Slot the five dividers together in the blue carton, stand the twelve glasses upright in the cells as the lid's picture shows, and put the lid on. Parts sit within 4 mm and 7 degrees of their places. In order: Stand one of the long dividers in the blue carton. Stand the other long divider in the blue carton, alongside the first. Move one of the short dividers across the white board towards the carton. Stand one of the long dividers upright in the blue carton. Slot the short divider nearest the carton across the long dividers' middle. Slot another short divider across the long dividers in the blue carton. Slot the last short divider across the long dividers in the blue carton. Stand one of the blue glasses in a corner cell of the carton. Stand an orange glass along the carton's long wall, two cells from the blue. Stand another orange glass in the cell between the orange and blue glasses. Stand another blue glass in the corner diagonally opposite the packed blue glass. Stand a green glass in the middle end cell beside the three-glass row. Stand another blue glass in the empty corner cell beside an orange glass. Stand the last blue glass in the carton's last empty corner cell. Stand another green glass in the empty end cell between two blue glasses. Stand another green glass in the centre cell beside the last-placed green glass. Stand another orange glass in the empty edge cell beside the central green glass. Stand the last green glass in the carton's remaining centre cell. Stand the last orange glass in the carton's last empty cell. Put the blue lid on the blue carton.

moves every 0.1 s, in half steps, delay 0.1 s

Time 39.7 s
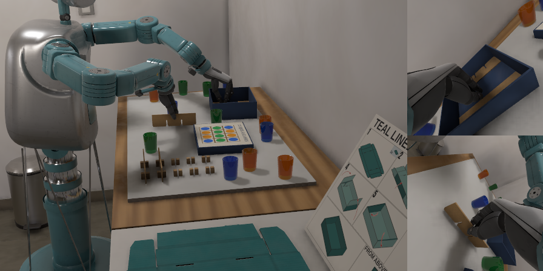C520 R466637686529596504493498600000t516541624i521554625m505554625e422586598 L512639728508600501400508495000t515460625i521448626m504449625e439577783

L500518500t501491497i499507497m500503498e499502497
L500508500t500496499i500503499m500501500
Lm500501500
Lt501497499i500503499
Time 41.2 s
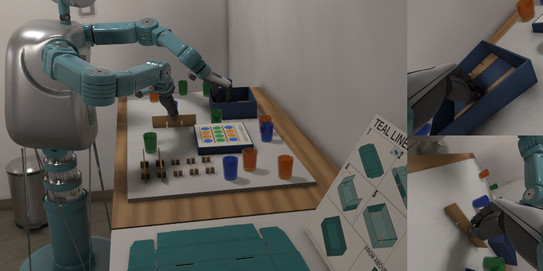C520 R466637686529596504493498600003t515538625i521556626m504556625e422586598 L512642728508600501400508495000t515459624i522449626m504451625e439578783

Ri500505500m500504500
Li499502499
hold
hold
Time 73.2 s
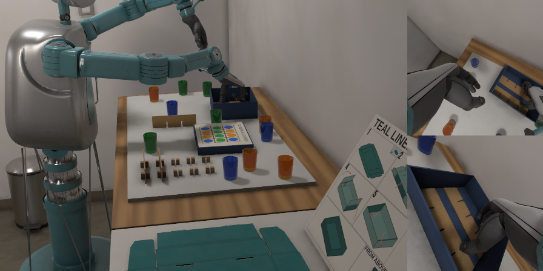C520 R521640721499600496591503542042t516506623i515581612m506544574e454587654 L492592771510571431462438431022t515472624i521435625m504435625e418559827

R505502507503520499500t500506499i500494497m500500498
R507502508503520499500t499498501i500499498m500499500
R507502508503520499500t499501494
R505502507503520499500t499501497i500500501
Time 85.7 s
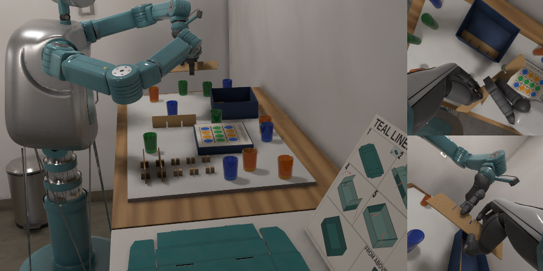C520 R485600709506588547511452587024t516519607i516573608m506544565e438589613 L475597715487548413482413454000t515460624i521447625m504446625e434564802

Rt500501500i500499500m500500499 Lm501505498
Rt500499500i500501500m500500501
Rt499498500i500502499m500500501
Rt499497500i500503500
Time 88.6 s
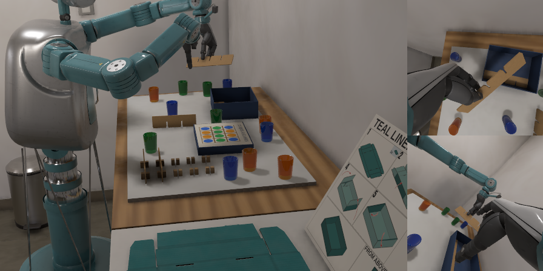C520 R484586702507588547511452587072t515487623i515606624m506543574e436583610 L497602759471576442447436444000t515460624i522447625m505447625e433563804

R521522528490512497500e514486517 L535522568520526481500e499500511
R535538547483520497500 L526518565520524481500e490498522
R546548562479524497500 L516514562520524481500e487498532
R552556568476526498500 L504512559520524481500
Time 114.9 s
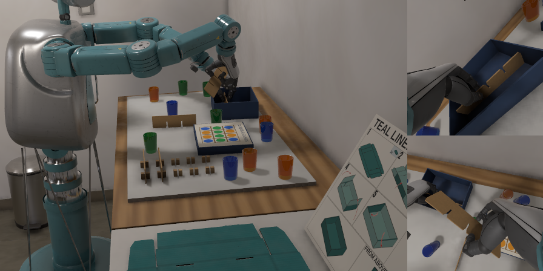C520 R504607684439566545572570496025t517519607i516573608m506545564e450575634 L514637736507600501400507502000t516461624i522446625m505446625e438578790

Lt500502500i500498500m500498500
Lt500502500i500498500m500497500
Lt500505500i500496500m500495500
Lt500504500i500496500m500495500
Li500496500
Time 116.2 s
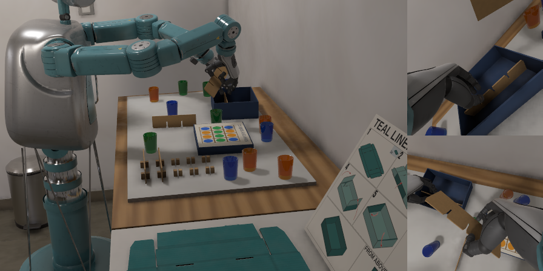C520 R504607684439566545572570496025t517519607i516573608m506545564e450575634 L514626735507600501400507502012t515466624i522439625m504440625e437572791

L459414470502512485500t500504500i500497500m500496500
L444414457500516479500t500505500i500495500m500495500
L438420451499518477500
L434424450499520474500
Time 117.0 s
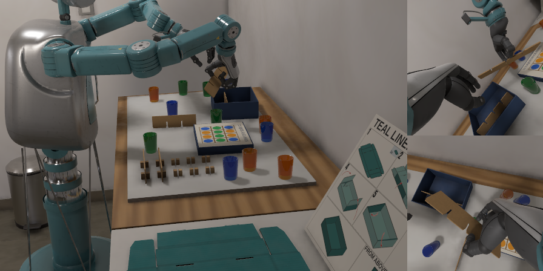C520 R503607684439566545572570496025t517519607i516573608m506545564e450575634 L492593715541591492413541526021t515471624i522434625m504435625e432554797

L488476436492524470500e508512486
Re498502499 L505494434489524471500e514528478
L518506435491522472500e517542478
L523514446490518476500e515542481
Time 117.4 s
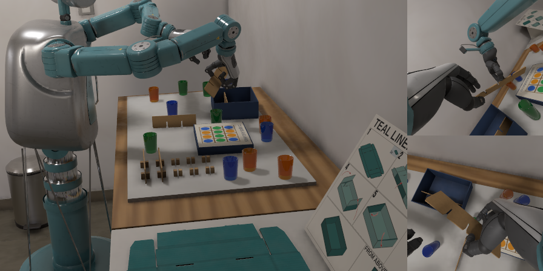C520 R504607684439566545572570496025t517519607i516573608m506545564e450575634 L493590701556580478429560536022t515471624i522434625m504435625e435559793

L520516461494514483500e512538482
R500500500 L512510479496508491500
hold
hold
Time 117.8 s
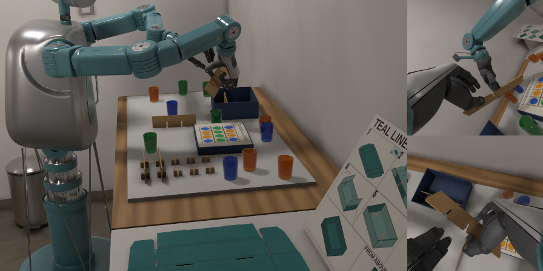C520 R504607684439566545572570496025t517519607i516573608m506545564e450576634 L496592695561574472437567539022t515471624i522434625m504435625e436564790

hold
hold
L515512497
L528524495498500499500
L531530494
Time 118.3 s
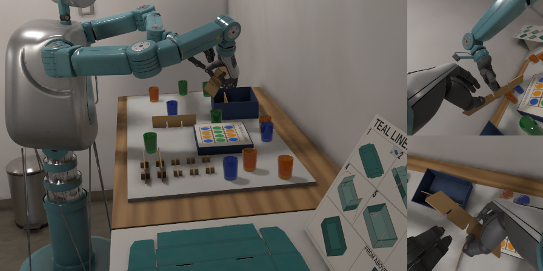C520 R503607684439566545572570496025t517519607i516573608m506545564e450575634 L498594695561574472437567539022t515471624i522434625m504435625e437567789

L530530496t500498500i499502500m500502500
L526526499t500496500i499504500m500504500
L522522498
L513514498t500496500i500504500m500504500
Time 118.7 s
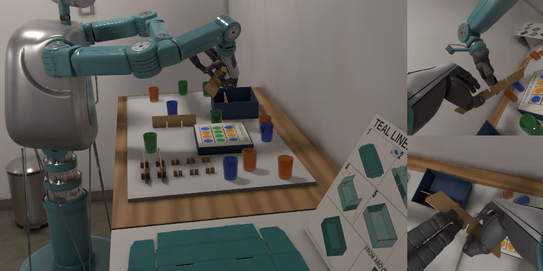C520 R504607684439566545572570496025t517519607i516573608m506545564e450575634 L504599694561574471437567538017t515469624i521437625m504437625e438572787

Li500504500m500504500
Lt500497500i500504500m500504500
Lt500497500i500504500m500504500
Lt500497500i500504500m500504500
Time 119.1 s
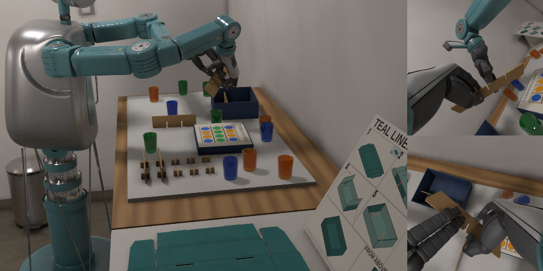C520 R503607684439566545572570496025t517519607i516573608m506545564e450575634 L505601694561574471437568538009t515466624i521441625m504442625e438572787

Lt500497500i500504500m500504500
Lt500497500i500504500m500504500
Lt500497500i500505500m500504500
Lt499496500m500504500
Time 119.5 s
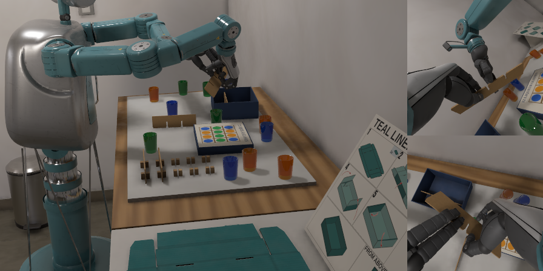C520 R504607684439566545572570496025t517519607i516573608m506545564e450575634 L505601694561574471437568538001t516463624i521446625m504446625e438572787

Lt500497499i500502499m500500499
Lt501492497i500504498m500501499
Lt501487495i500507497m500502498
Lt501489496
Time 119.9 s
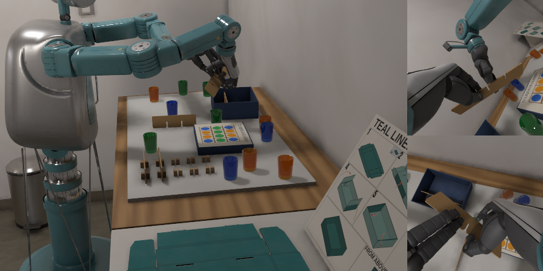C520 R504607684439566545572570496025t517519607i516573608m506545564e450575634 L505601694561574471437568538000t516462624i521447625m504447625e438572787

Rt499502499i500498499 L500500500t501489496i499508497m500505498
Rt500501500i500499500
Rt499499500i500501500
Rt499498501i500502500 Lm500504498
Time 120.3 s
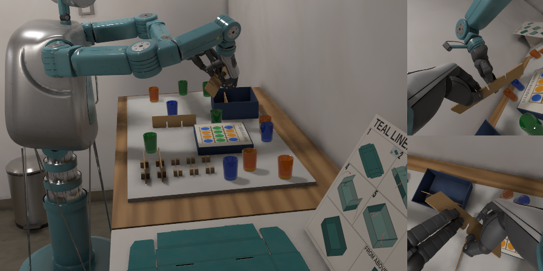C520 R504607684439566545572570496025t516519607i516573608m506545564e450575634 L505601694561574471437568538000t516461624i521447625m504447625e438572787

Rt498497501i500503500
Rt500494504i499507504m500499504
Rm500499507
Rt500496503m500499507
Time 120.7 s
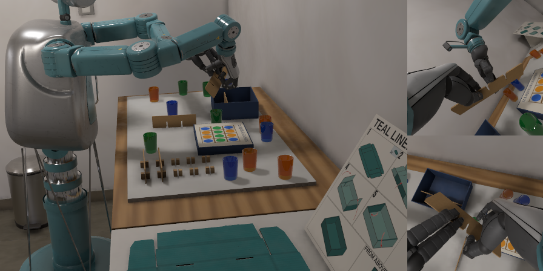C520 R504607684439566545572570496031t515515609i516578610m506544566e450575634 L505601694561574471437568538000t516461624i521447625m504447625e438572787

Rm500500506
hold
hold
Rm500500501 L492510507e499496506
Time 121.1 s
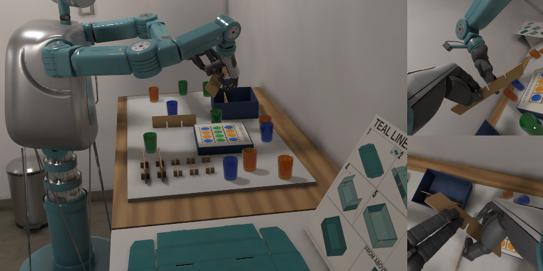C520 R504607684439566545572570496035t515512611i515581612m506544573e450575634 L505601694561574471437568538000t516461624i521447625m504447625e438572787

L481520517e498504520
L478524531
L480524544
L485520544
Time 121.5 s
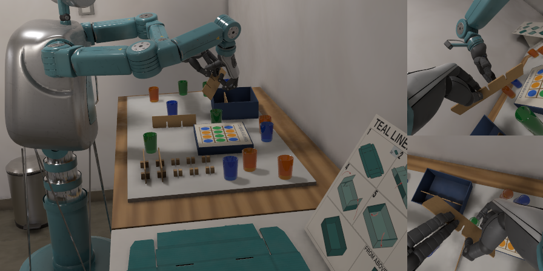C520 R504607684439566545572570496035t515512611i515581612m506544574e450576634 L501604699561573471437568538000t516461624i521447625m504447625e437574794

L487514539
L495508522
hold
L500502500
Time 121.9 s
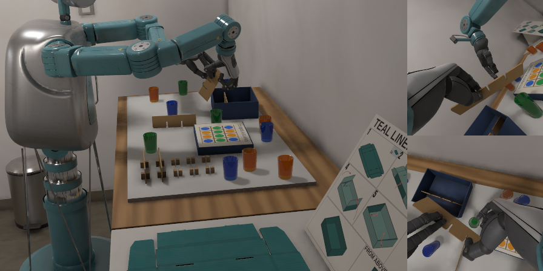C520 R503607684439566545572570496035t515512611i515581612m506544574e450576634 L499607705562573471437568538000t516461624i521447625m504447625e436576799

hold
hold
Ri500501502m500500501
Rt501496506i500507508m500501512
Rt503487511i502516512m499512533
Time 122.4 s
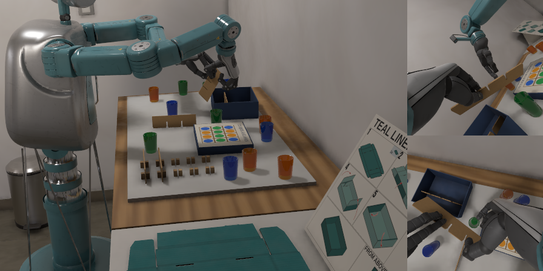C520 R504607684439566545572570496037t515512612i515583615m506543576e450576634 L499607705561574471437568538000t516461624i521447625m504447625e436576799

Rt500480511i504521510m498541547
Rt498482507i505516505m498555540
Rt500487502i504507501m499546519
Rt500494500i503502500m500529503
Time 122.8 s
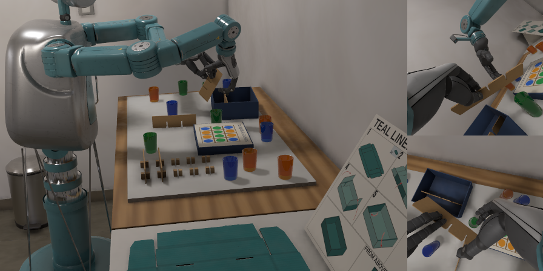C520 R504607684439566545572570496094t515490624i520605624m504593626e450576634 L499607705561574471437568538000t516461624i521447625m504447625e436576799

Rt500498499m500514499
Rt499499500
R499498497498498499500t499506501i500494501m500492500 L494498506501498503500
R497494489497492498500t500512501i500489501m500488500 L485498519501492507500e496480507
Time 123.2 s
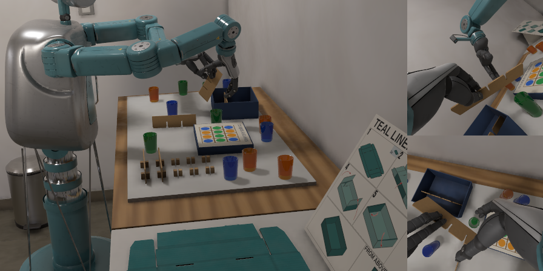C520 R504607684439566544572569496096t515489623i521604625m504604626e450575634 L499607706561574472436567538000t516461624i521447625m504447625e436576799

R494488478492482493500t500516501i500488501m500489500 L474496534501486514500
R492482470489474491500t500513500i500489500m500489500 L469494547500480521500
R492480466487472490500t500512500i500489500m500488500 L483498550500478525500
R492478466488470489500t500514500i500489500m500488500 L511504543499476527500
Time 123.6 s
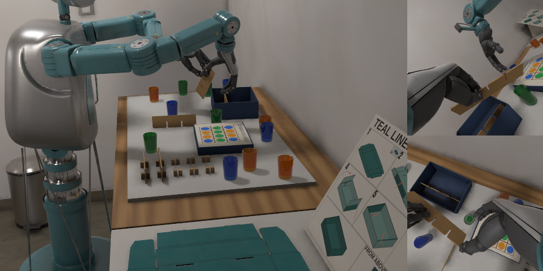C520 R502604678437572529576565503068t515506624i521589626m504588626e450572634 L494606715554582479424558529000t516461624i521447625m504447625e434570803

R487484470489468487500t500514500i500489500m500488500 L535508536496476528500e499480493
R485488478489468487500t500512500i500489500m500488500 L550508530496476528500
R481496489489468487500t500509500i500488500m500488500 L556510531494476527500
R478502499490468485500t500509500i500487500m500487500 L556510531493478526500
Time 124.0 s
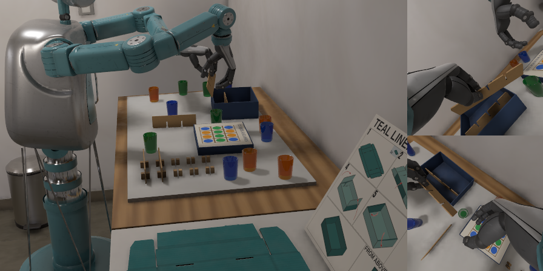C520 R499602672439579511579559514042t515520624i521577626m504575626e449571631 L501608721541590484411544515000t516461624i521447625m504447625e434568802

R476508507493468484500t500509500i500487500m500488500e486500472 L556512531493478526500
R474512510493468484500t500509500i500494500m500494500 L559512530491478525500
R472512514493466484500t500503500i500495500m500496500 L559512530491478525500
R472512517495466484500t500503500 L558512532490480522500
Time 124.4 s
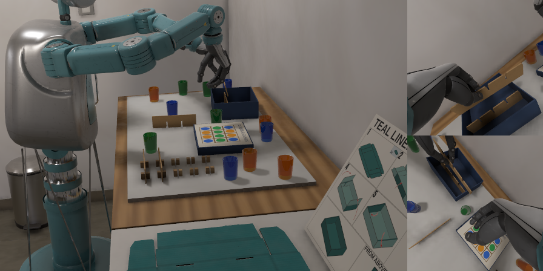C520 R494604673450586490580550532019t515530624i521564626m504563626e446571625 L514612728524596483403524496000t516461624i521447625m504447625e436569796

R473514515498466483500t500502499i500495499m500497499 L556512531488480521500e509508464
R472514514498466483500t500501500i500499500m500499500 L555514533487480520500e507508463
R472514514498466483500t500501500 L544520527489484516500
R472514514500466484500i500501500 L529534518494490510500
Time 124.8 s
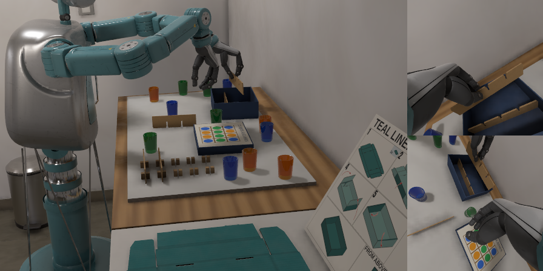C520 R488607676466591478576541551016t515531624i521561626m504562626e443573620 L524615735512597477402508481000t516461624i521447625m504447625e438572789

R472514514502466485500 L516534509497494505500
R470516513503466483500
R470514513503466483500
R471514511504466484500
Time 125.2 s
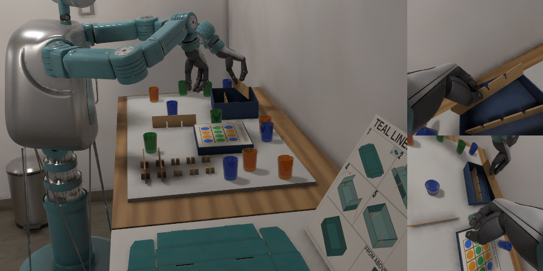C520 R483610679484595472565531569015t515531624i521561625m504562626e440576615 L526619736511597476402505479000t516461624i521447625m504447625e438575787

R471516511504464484500
R471516511507464483500 Lt500489496i499508496
R470514508509464484500
R470514508508464486500 L500500500
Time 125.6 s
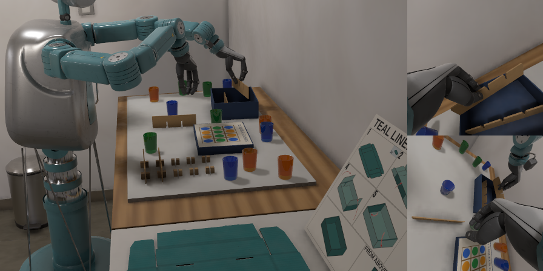C520 R478614681503597475548521585015t515531624i521561625m504562626e436579610 L526619736511597476402506479000t515461624i520447625m504447625e438575787

R472516509508464486500
R474516510510464487500
R472514509511464488500e472508473
R470516508511462488500
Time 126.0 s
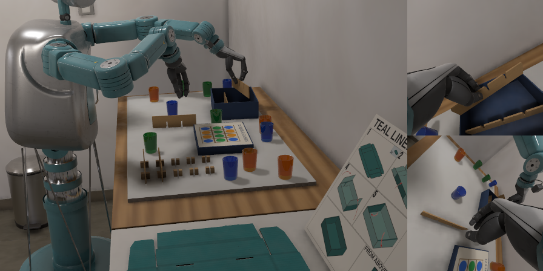C520 R472617683518597484525511596015t515531624i521561625m504562626e430582604 L526619736511597476402506479000t515461624i520447625m504447625e438575787

R473516508511462488500
R475516509513464489500
R478524506512470491500
R485538503507478495500
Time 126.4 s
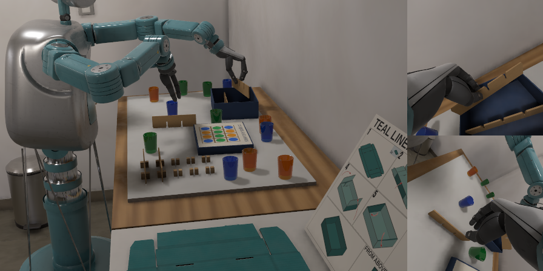C520 R467621686529596498500502600015t515531624i521561625m504562626e424585599 L526619736511597476402506479000t515461624i520447625m504447625e438575787

R492536502504488497500
R497520501
hold
hold
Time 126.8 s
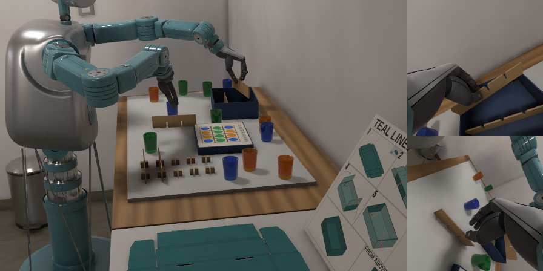C520 R466626686530595502495500600015t515531624i521561625m504562626e423587599 L526619736511597476402506479000t515461624i520447625m504447625e438575787

hold
R502508501 L500506500503502499500
R500518500 L499512497
R500522500 L499520497503502499500
R500522500 L501528498503506499500
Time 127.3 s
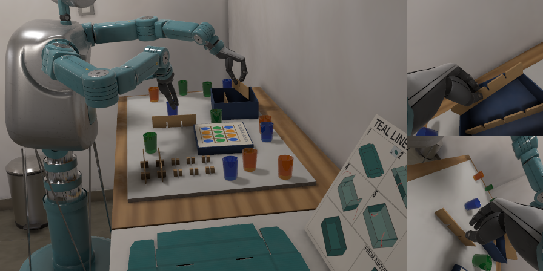C520 R466628686530596501495500600015t515531624i521561625m504562626e423588599 L526621735511597477402506480000t515461624i520447625m504447625e438576786

R502520501 L503530502500514500500
R500522500 L508530502500522500500
R500522500 L508534502500524500500
R500522500t500503500i500497500m500496500 L505538498500522500500
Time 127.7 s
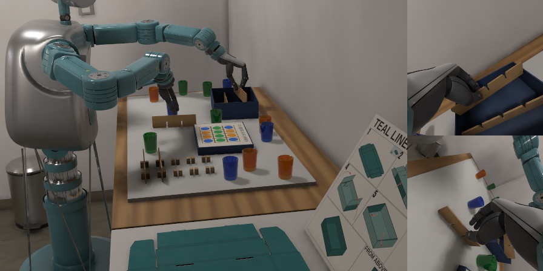C520 R466632686530596501495500600015t515531624i521561625m504562626e422589599 L527627736509597477401507491000t515461624i520447625m504447625e438581787

R500518500t500505500i500495500m500494500 L503538499500514500500
R500516500m500494499 L502534501
R500514500t500505500i500495500m500494499 L500528500
R500512500t500505500i500495500m500494500 L500522500
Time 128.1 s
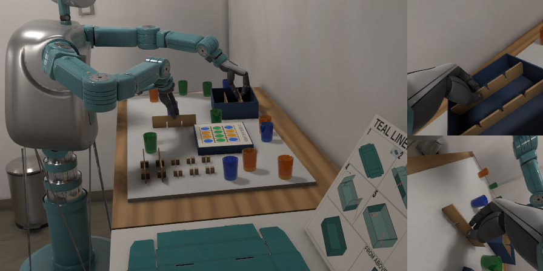C520 R466636686530596501495500600006t516536624i521557625m504556625e422591599 L527635736506597477400506499000t515461624i520447625m504447625e438585786

R500508500i500495500m500495500
Ri500495500
Rt500505498i499497499m500500499
Rt501510496i499495497m500499498 L500502500
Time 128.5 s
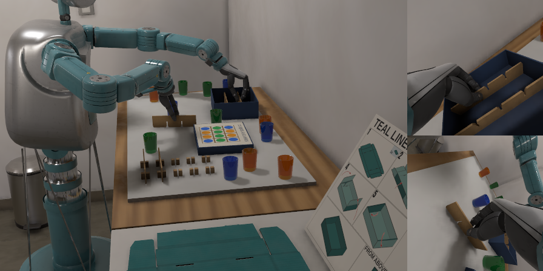C520 R466637686530595502495500600000t516537625i521554626m504552626e422591599 L527637736507597477400507499000t515461624i520447625m504447625e438586786

Rt501514495i499493496m500498498
Rm500496498
Ri499491497 Lt500492497i500506498
Rm501495498 Lt500497499i500502499m500501499
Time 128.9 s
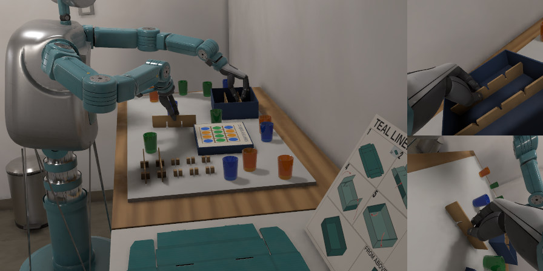C520 R466638686530596501495500600000t515540624i521554625m504553625e422591599 L527637736507597477400507499000t515461624i520447625m504447625e438586786

Lt500501500i500499500m500499500
Lt500501500i500499500m500498500
Lt500502500i500498500m500498500
Lt500502500i500498500m500497500
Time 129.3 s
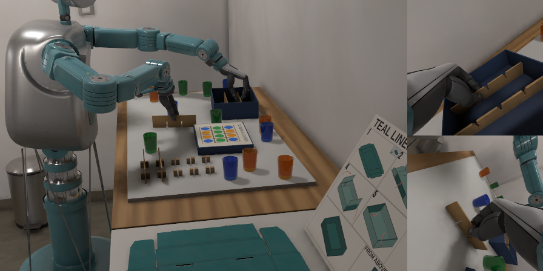C520 R466638686530596501495500600000t515540624i520553626m505552625e422591599 L527637736507597477400507499001t515462624i520446625m504446625e438586786

Lt500504500i500496500m500496500
Lt500503500i500496500m500495500
Li500496500
Lt500501500i501497500
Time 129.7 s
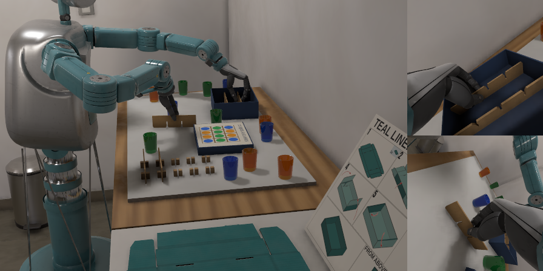C520 R466638686530596501495500600000t515540624i520553626m505552625e422591599 L527637736506597477400506499010t515466624i520441625m504441625e438586786

Lm500499501
Lt500501501
hold
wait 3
R500480500 L500482500
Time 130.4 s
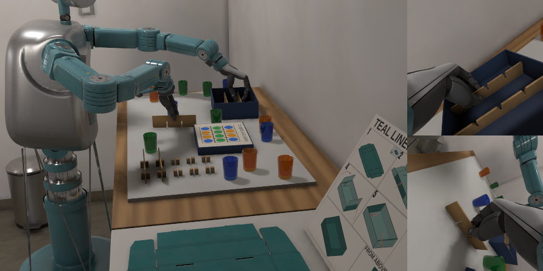C520 R466638686530596501495500600000t515540624i520553626m505552625e422591599 L527637736507597477400507499012t515467625i521439625m504440626e438586786

R500456500 L500464500
R500430500 L497450505502500501500e501466507
R503418502 L493452512506500501500t500502500i500498501m500497500
R525422512500502500500e529472518 L488464521512498502500t500508500i500492501m500492500
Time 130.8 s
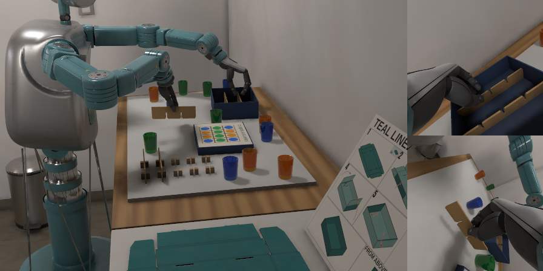C520 R466627686530595501495500600000t515540624i520553626m505552625e423588599 L527629736506597478400506499012t515467625i521439625m504440626e438582787

R552438527 L482484529519498504500t500512500i500488501m500488500
R574464539502504501500 L480494532520496505500i500490500
R587488546502506501500 L480496532520496505500
R591500546500508500500 L482498529519496504500
